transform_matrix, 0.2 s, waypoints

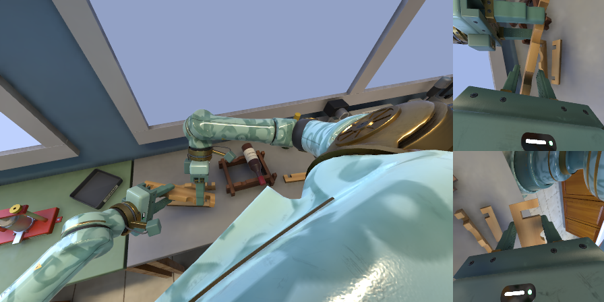R 313 -158 183, -37 43 -83, -63 54 56, 50. L 374 -89 205, 19 -78 -60, -22 56 -80, 35. Base. Head -45 52. Camera 100 -53 689, 44 -43 -79, -71 -71 0
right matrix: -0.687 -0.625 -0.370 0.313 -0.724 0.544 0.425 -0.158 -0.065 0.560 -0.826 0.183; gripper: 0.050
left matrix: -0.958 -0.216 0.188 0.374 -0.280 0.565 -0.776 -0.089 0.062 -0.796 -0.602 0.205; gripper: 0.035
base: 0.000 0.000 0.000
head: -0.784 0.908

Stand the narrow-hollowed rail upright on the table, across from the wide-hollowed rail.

right matrix: -0.687 -0.626 -0.369 0.313 -0.724 0.542 0.427 -0.158 -0.067 0.560 -0.826 0.183; gripper: 0.040
left matrix: -0.957 -0.217 0.195 0.375 -0.285 0.561 -0.777 -0.094 0.059 -0.799 -0.599 0.201
base: 0.000 0.000 0.001
